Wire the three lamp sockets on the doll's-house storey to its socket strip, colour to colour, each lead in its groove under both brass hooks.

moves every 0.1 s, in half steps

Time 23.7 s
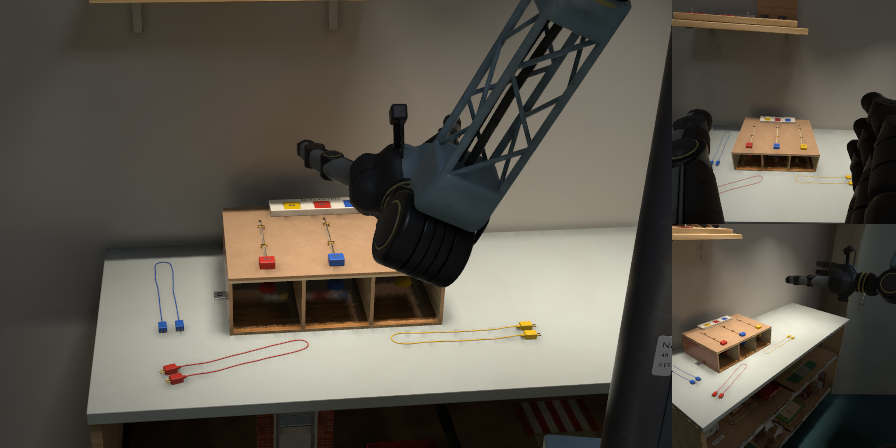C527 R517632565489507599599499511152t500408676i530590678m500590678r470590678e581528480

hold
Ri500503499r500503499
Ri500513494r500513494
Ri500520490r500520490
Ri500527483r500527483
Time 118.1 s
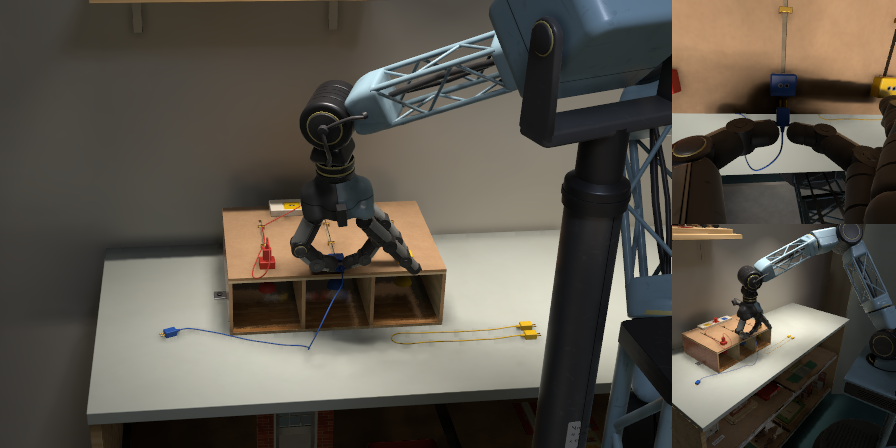C527 R506713634508599512599491513006t500483658i530605671m500513660r470614666e601603584

R497498506
R499498506
R501496506498500504500
R501492506495500506500
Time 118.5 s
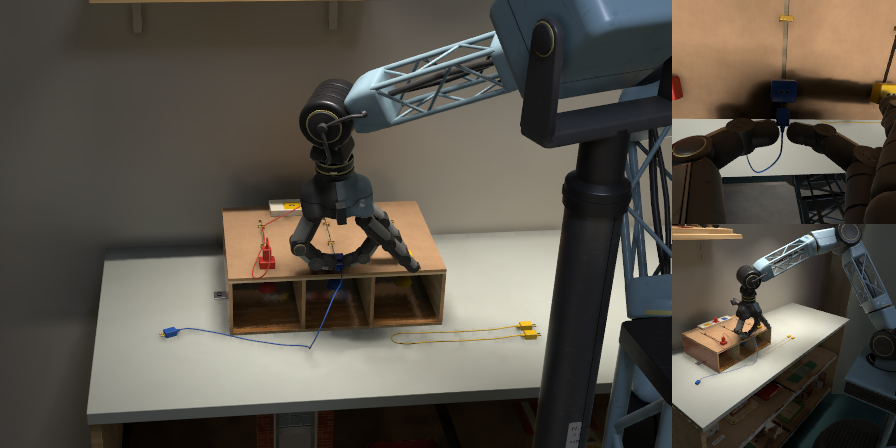C527 R506713636507599512599491513006t500483658i530605671m500513660r470614666e601604585

R501492506493500507500t500503498m500497499r500499500
R499492506493500507500i500502499r500500499
R501492506493500507500i500503498r500499500
R501492508493500505500i500503498r500497502
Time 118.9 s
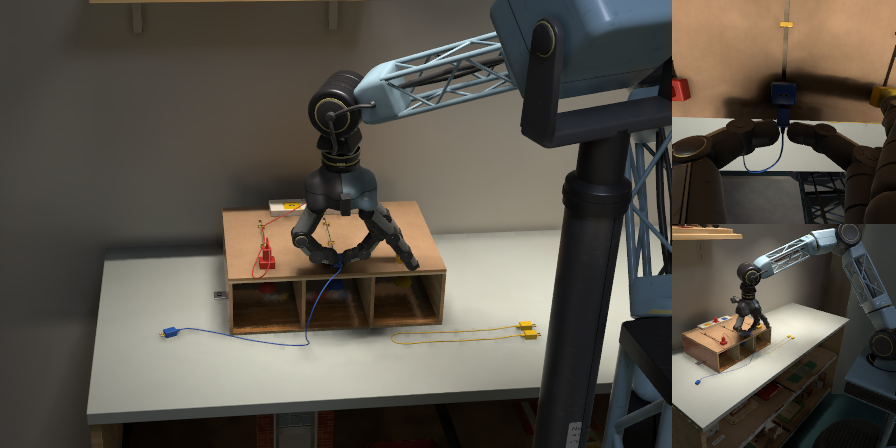C527 R506711637502600507599497513006t500483658i530607670m500513661r470613666e605605587

R501494508492500503500i500503498
R499494508492500503500
R499496508494502501500
R499496508494500499500
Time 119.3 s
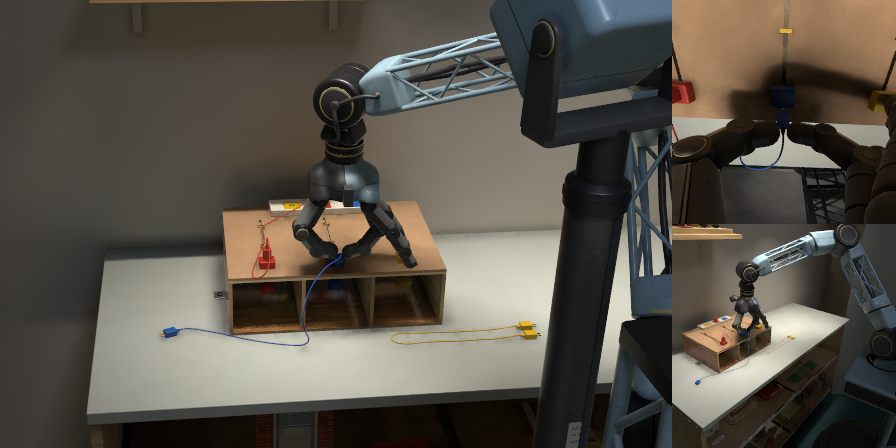C527 R506710638500600502599500513006t500483658i530609668m500513661r470610668e606608590

hold
hold
R502494496
R500488496
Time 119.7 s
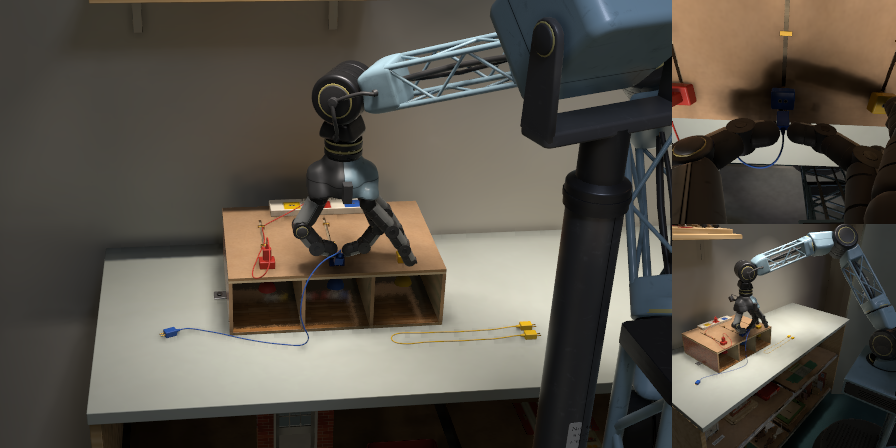C527 R506709639500600500599500513006t500483658i530610668m500513661r470610668e606608591

R500484496
R500484498
R500490498
hold
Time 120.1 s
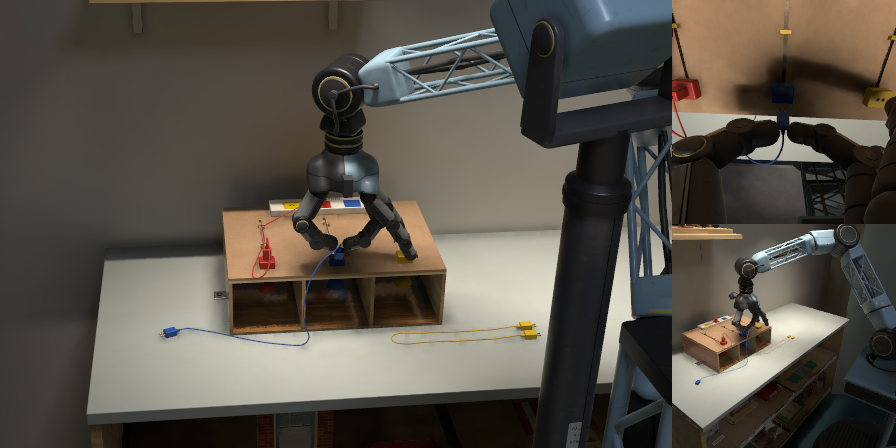C527 R506707638500600500599500513006t500483658i530610668m500513661r470610668e606607589

hold
hold
R499500508500502500500
R498502518
R498502522
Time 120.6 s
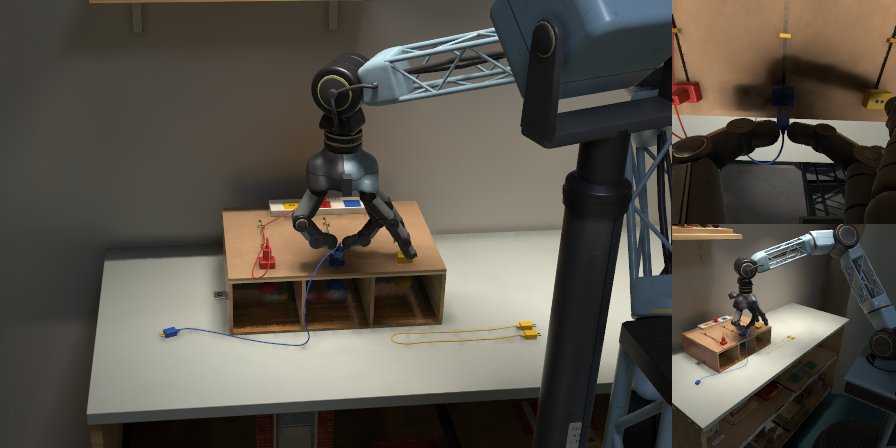C527 R506707640500600500599500513006t500483658i530610668m500513661r470610668e606608590

R498502518
R499500510
R500502502
hold
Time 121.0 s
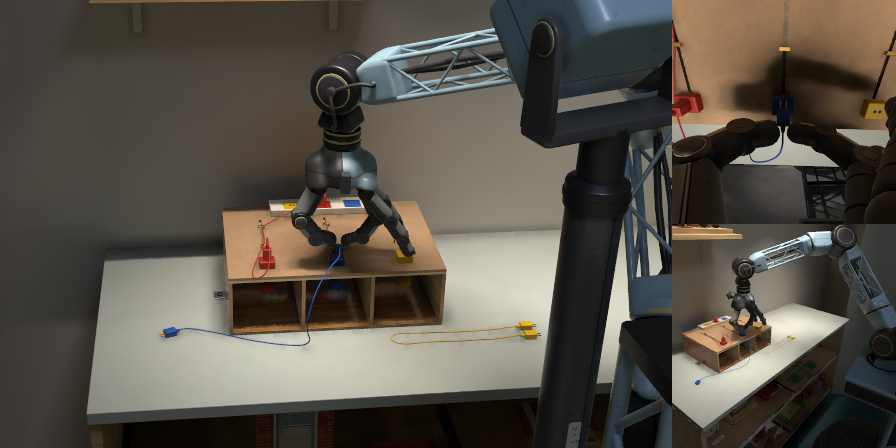C527 R505707642500600500599500513006t500483658i530610668m500513661r470610668e605609592

R500502498
R500504498
hold
R502502500t500502499m500496497
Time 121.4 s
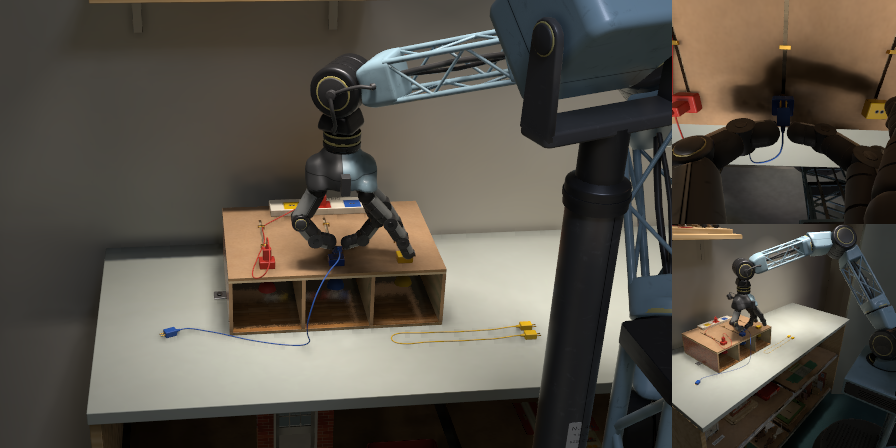C527 R505708642500600500599500513006t500483658i530610668m500513661r470610668e605609592

R502502502
R500502502
hold
hold
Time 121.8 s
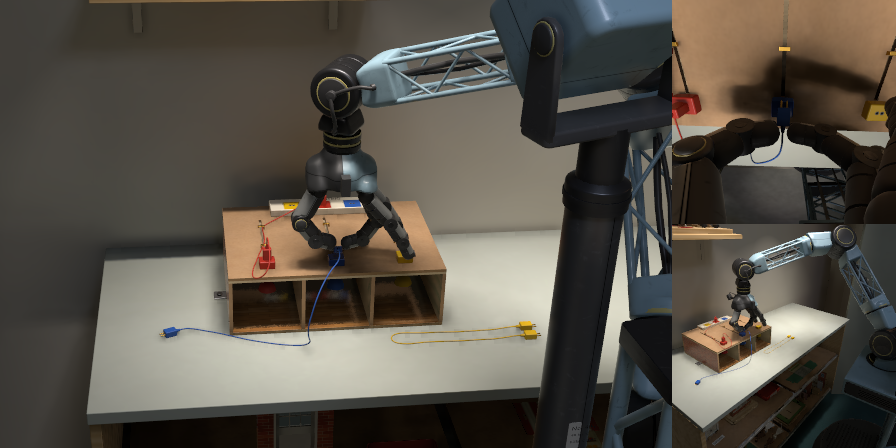C527 R505708642500600500599500513006t500483658i530610668m500513660r470610668e605610592

hold
R500502498526500502500e518482480
R498506496552498505500e526464456
R499506490566498504500e507440426
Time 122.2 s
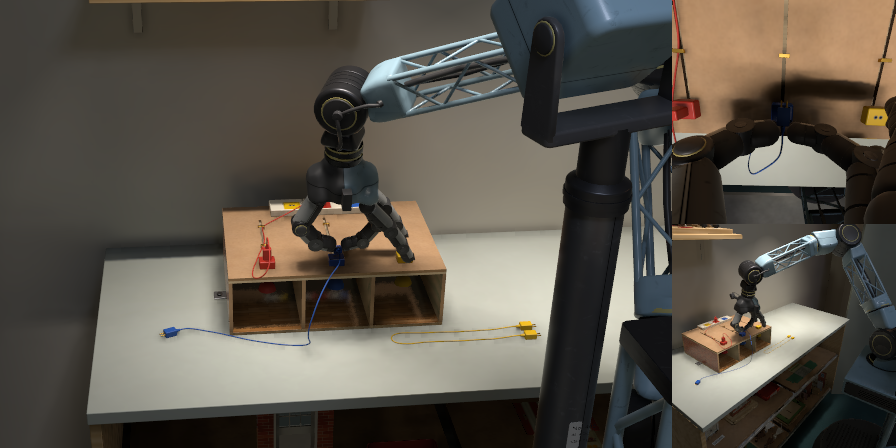C527 R505709642498597522599499513006t500483658i530610668m500513660r470610668e608606588

R499512492564498504500e476432409
R497512492544498500500e465446426
R499508494520500498500e468470457
R500506502506500497500t500503499m500495498e477490484
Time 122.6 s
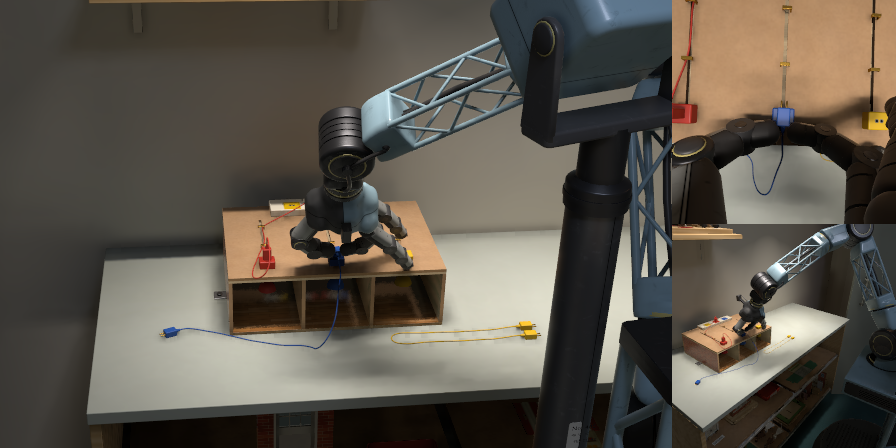C527 R505711642498589546599495513006t500483658i530610668m500513660r470610668e603596575

R500506500502500496500t500502499m500496498
R500506498500500496500
R500508500500500496500
R500506500500500496500
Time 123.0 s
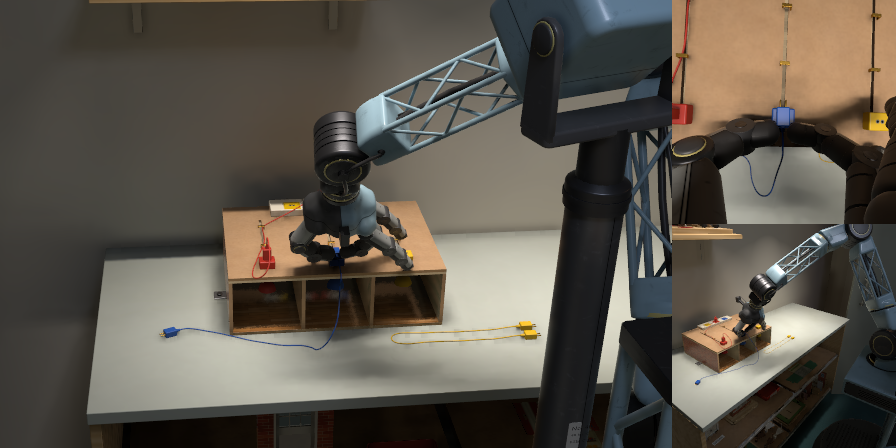C527 R505712642500588547599493513006t500483658i530610668m500513660r470610668e601597575

hold
hold
R503492494492500499500
R503484486482502498500
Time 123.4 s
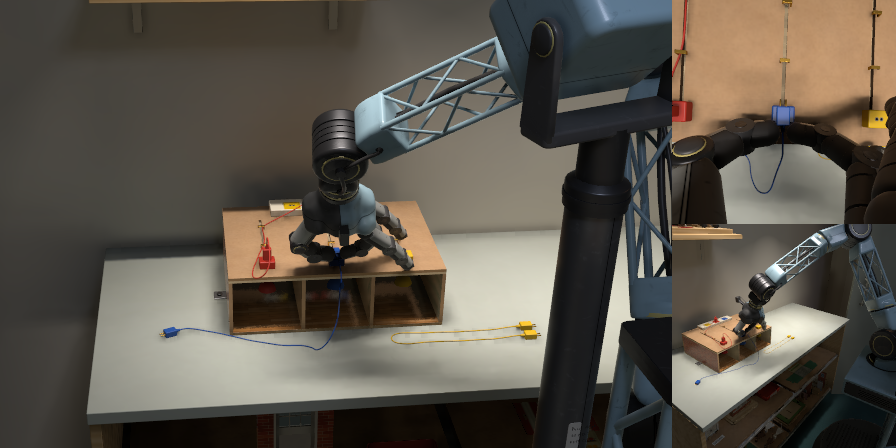C527 R505712641501589546599492513006t500483658i530610668m500513660r470610668e601597575

R504484478472504497500
R503492470466504497500
R503498468464502497500
R504500474466502499500t500503498
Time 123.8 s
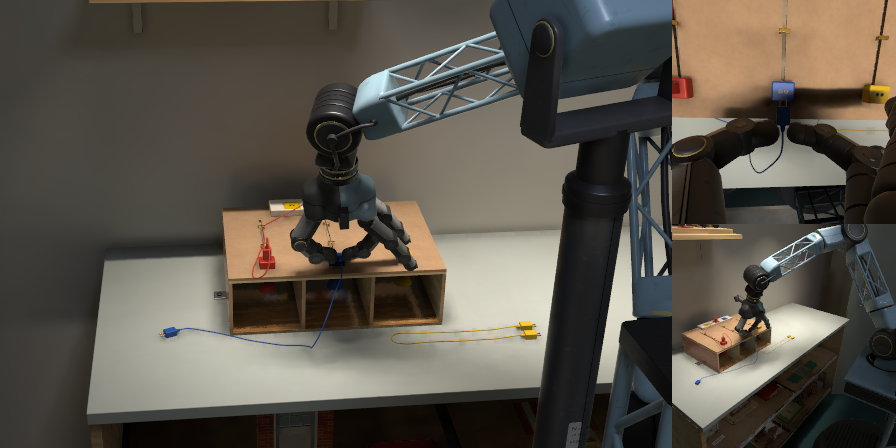C527 R506710635504597523599492513006t500483658i530610668m500513660r470610668e604601581

R501510486472502499500i500499501r500499501
R500520498480500498500i500498501m500495498r500497501
R497516506490500497500i500497502r500497502
R499506508i500497502r500497501
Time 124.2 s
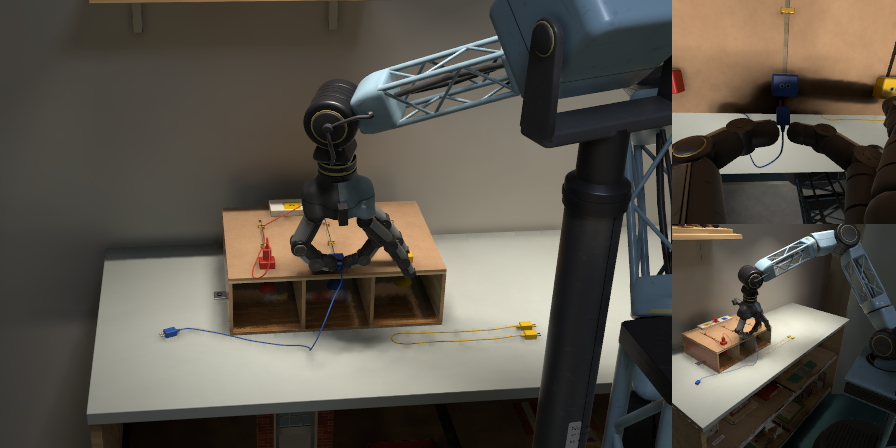C527 R506713634505599512599493513006t500483658i530608669m500513661r470607670e605607588

R499498508
hold
R499498506496500504500
R501494506493500505500
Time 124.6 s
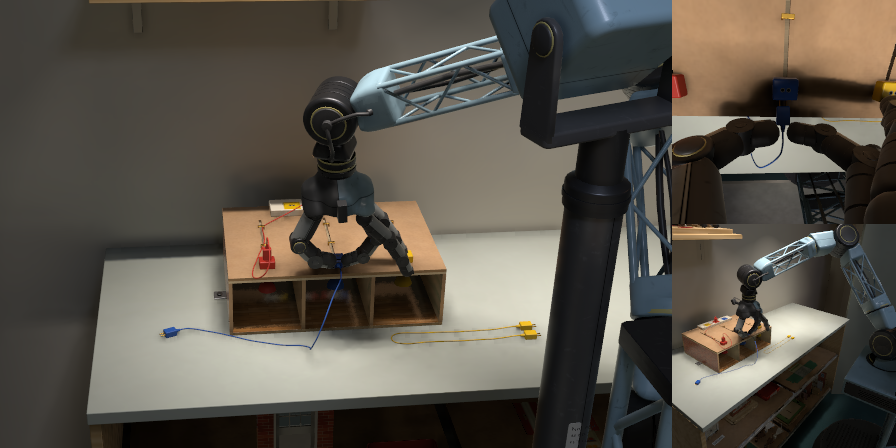C527 R506712635504599510599494513006t500483658i530606671m500513661r470605670e605607589

R503492508493500507500
R501492506495500508500m500496498
R499492506493500505500i500502499r500502499
R501494508494500503500t500502499i500503498r500503499
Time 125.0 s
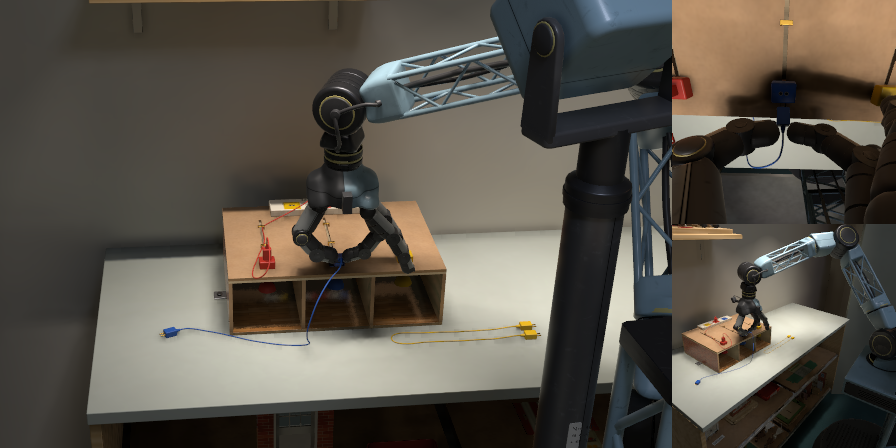C527 R506711636501600506599499513006t500483658i530607670m500513661r470606670e609609591

R499496508494500501500r500504498
R499496506494500501500i500502498
R499496506494500499500
R499496508494500499500
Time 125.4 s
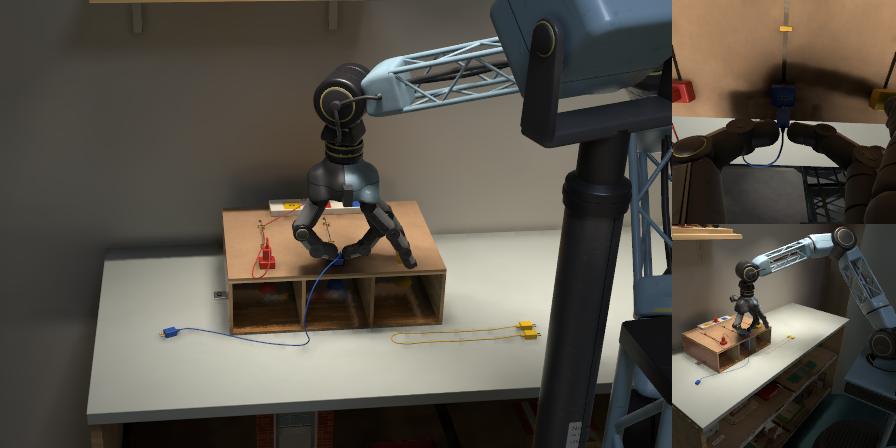C527 R506710638500600502599500513006t500483658i530609668m500513661r470610668e609611594

hold
R500498502
R502494498
R500488496
